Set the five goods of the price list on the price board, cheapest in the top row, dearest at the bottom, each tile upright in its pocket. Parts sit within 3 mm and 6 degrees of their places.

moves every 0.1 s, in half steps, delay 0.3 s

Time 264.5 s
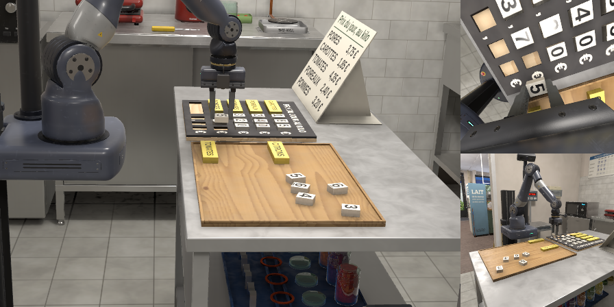C518 R498636733500600500600500505035e451513703

R500516503
hold
hold
hold
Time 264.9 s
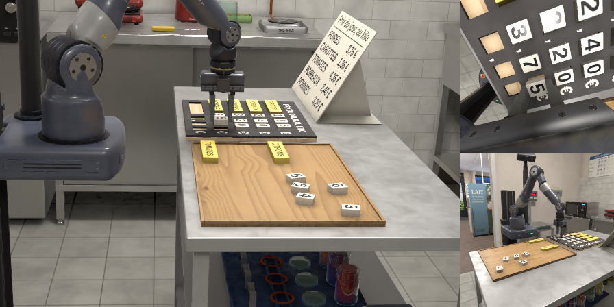C518 R498640738500600500600500507035e454516708

hold
hold
R499498496
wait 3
R499502498
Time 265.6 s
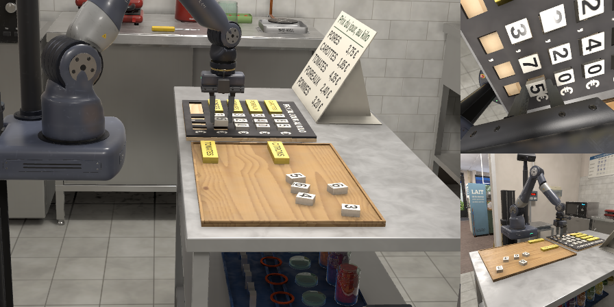C518 R498640737500600500600500507035e454516708

R499504498
R499506498
R498508497
R498510497
R499510498
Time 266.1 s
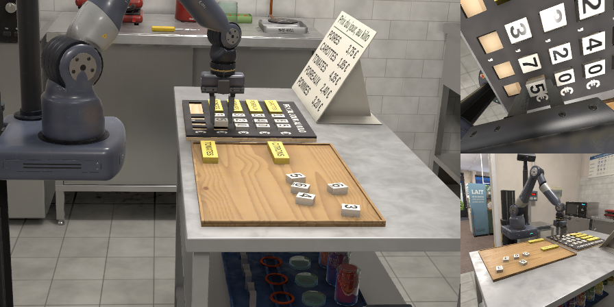C518 R498641737500600500600500507035e455516708

R499510498
R499510498
R499508498
hold
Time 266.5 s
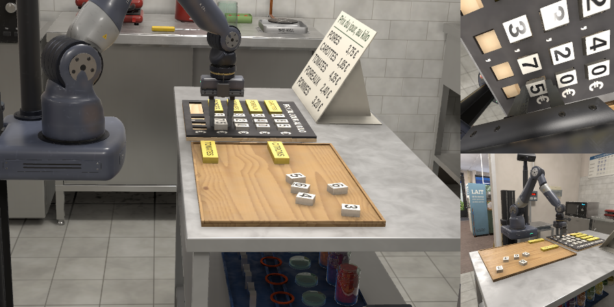C518 R498644737500600500600500507035e456517709

hold
R499500498
hold
hold
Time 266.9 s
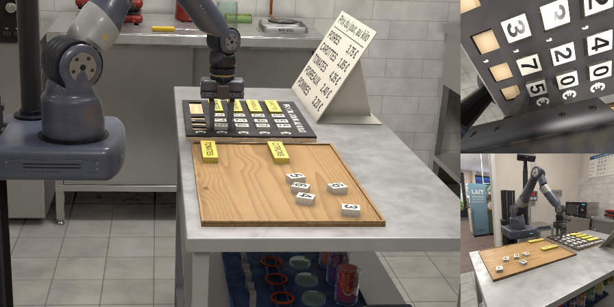C518 R498644737500600500600500507035e456518709

hold
R499498498
hold
hold
hold
R499500498500500500511
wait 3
R499496498
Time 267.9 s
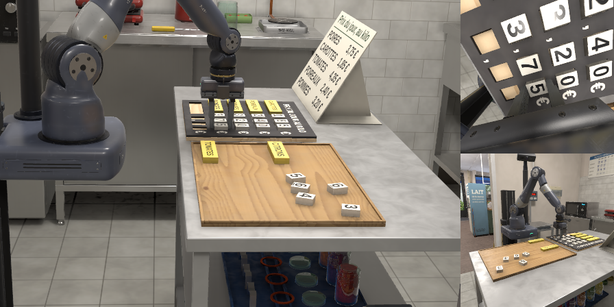C518 R498644737500600500600500507046e456518709

R499482496
R496468488
R491464459
R487468427
R484478406
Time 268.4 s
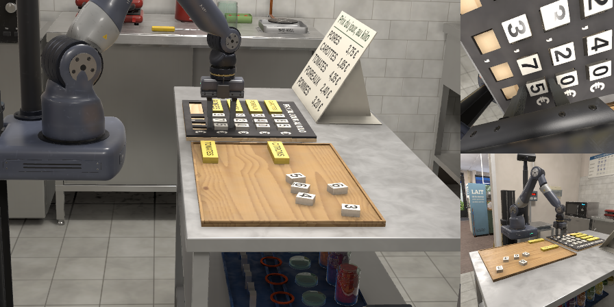C518 R498642737500600500600500507046e454516708

R482486393
R480496387
R481502389
R484506396
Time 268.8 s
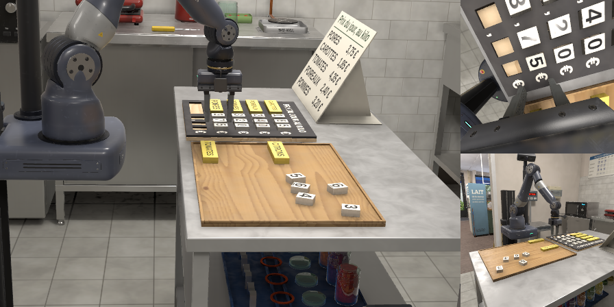C518 R495636721500600500600500507046e449510696

R485510408
R489518436
R495520464
R498514484
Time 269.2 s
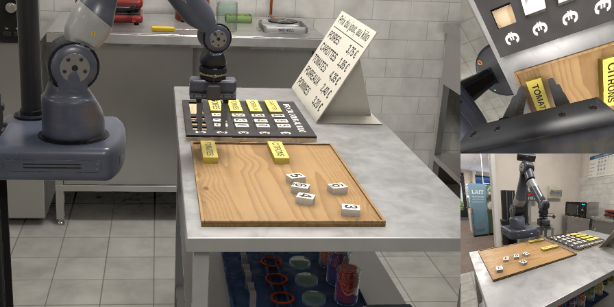C518 R491637696500600501600500507046e447507686

hold
hold
hold
hold
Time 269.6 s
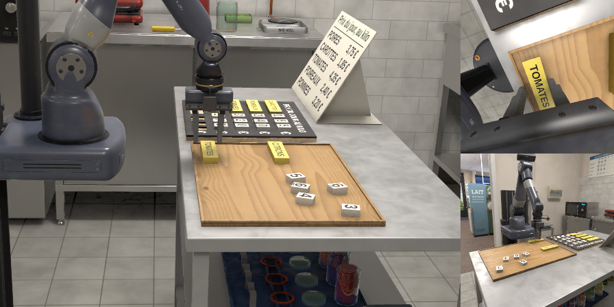C518 R490640691500600500600500508046e449508685

hold
R500500500
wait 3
R502508496
R505516494
R505520494
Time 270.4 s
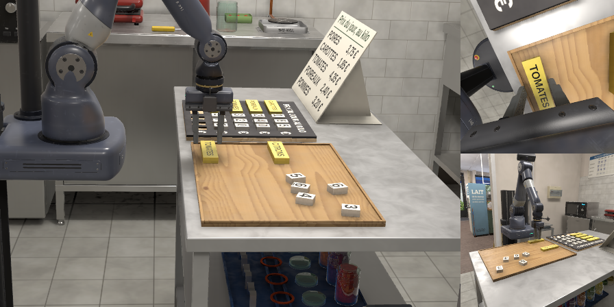C518 R490640691500600500600500508046e449508685

R502520496
R499514498
hold
hold
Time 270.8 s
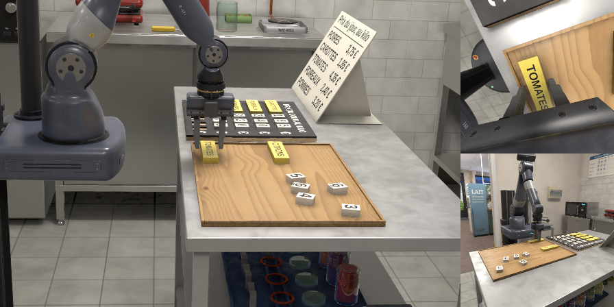C518 R491645690500600500600500507046e453510685

R499498498500498500480
hold
hold
R500500500
hold
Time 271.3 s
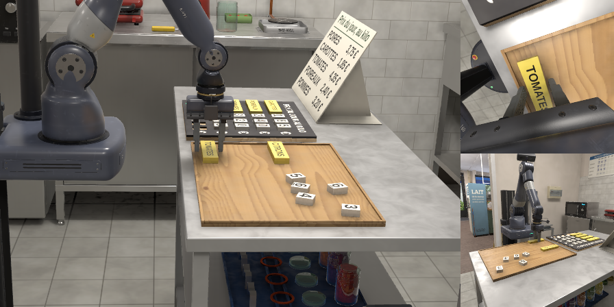C518 R491645690499600500600501508041e454511685

hold
R499498498
R500484500
R499470506
R495458529
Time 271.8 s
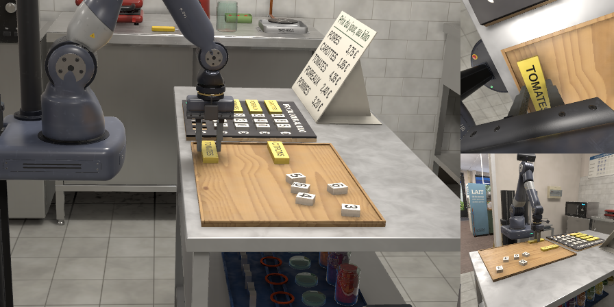C518 R491645690499600500600501508035e454511685

R492454556
R489464581
R487480598
R487492605
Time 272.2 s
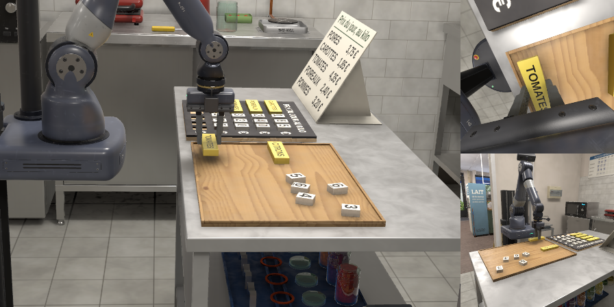C518 R490637697500600499600500508035e446507687

R485498606
R487500608
R487500608
R487500605
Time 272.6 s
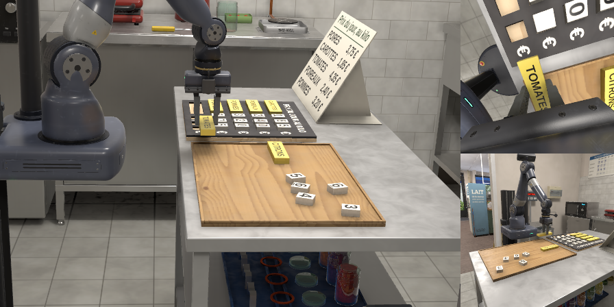C518 R488634716500600499600500508035e444508696

R487500605
R487500605
R487500608
R487500605
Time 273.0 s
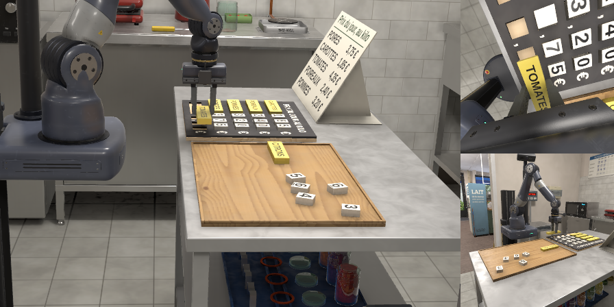C518 R486634739500600499600500508035e444511707

R487500605
R487500602
R487504602
R487510595
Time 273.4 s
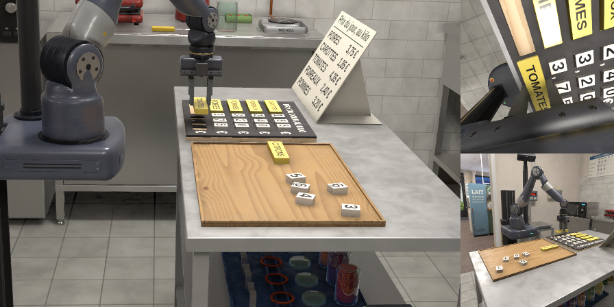C518 R483634763500600499600500508035e445516719

R489516578
R495522549
R497526522
R499516506
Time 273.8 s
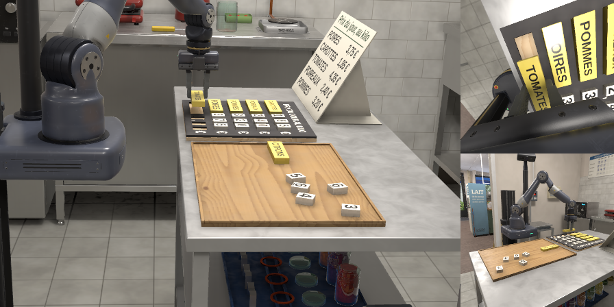C518 R481636785500600499600500508035e445525732

R499504498
hold
hold
hold
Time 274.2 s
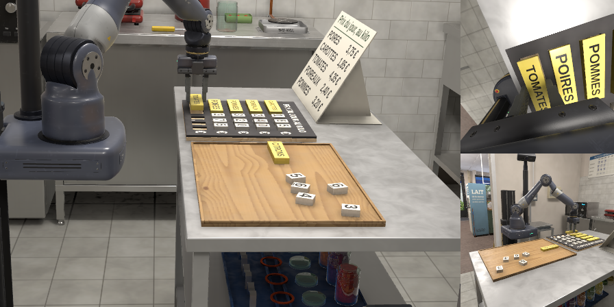C518 R480641790500600499600500508035e446527735

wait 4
R499500498
R500504500
R500508500
R500508500
R499508498
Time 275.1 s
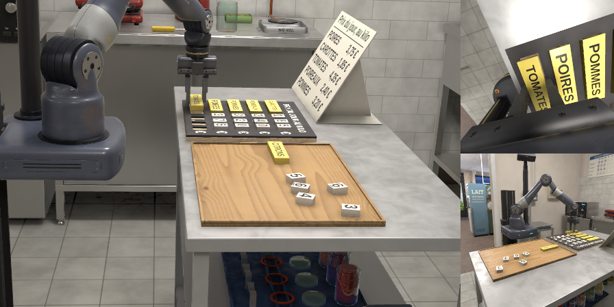C518 R480641789500600499600500508035e446528735

R499510498
R499510498
R499506498
hold
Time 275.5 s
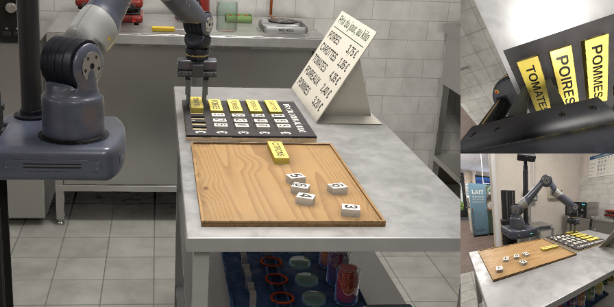C518 R480643790500600500600500508035e447529736

hold
R500500497500500500511
hold
R499500498
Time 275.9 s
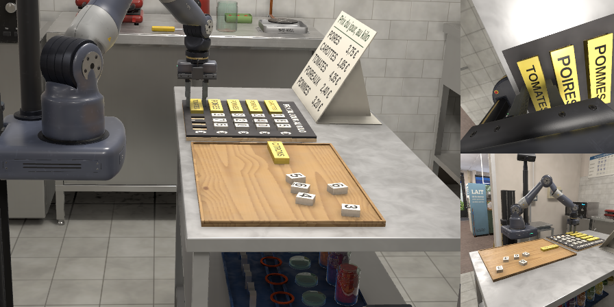C518 R480644790500600500600500508036e447529736

hold
R499492496
R501476494
R505464484502502499500
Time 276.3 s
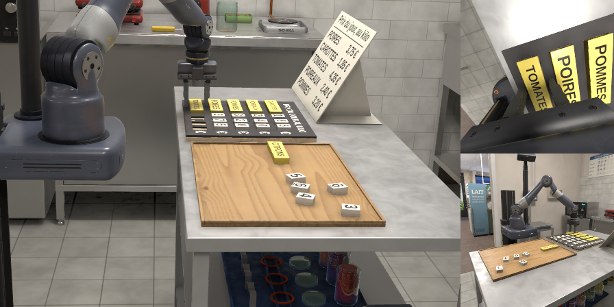C518 R480644790500600499600500508046e447529736

R515462456502504499500
R526468428500504500500
R534480409500506500500
R537490399500506500500
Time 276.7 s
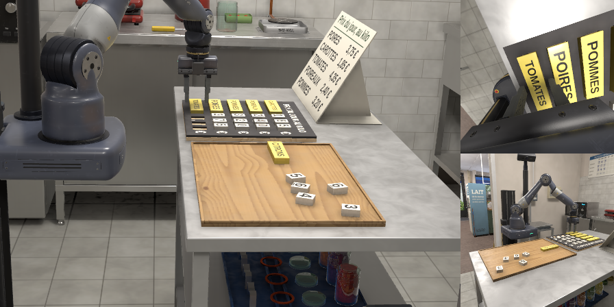C518 R482638785501600500600499507046e446525731

R538496398500506500500
R537498399498506501500
R537498397498508501500
R537498397499508498500
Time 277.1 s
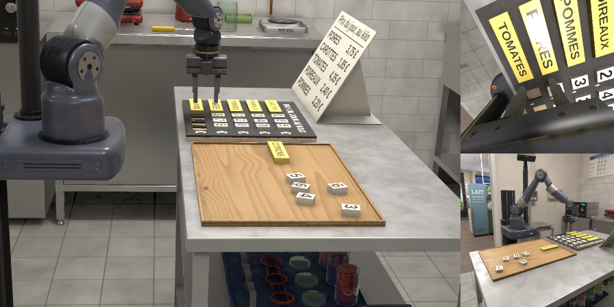C518 R490636762500600500600500502046e448518720

R539498395499506498500
R539500395499506498500
R538500398500506500500
R537498397500506500500
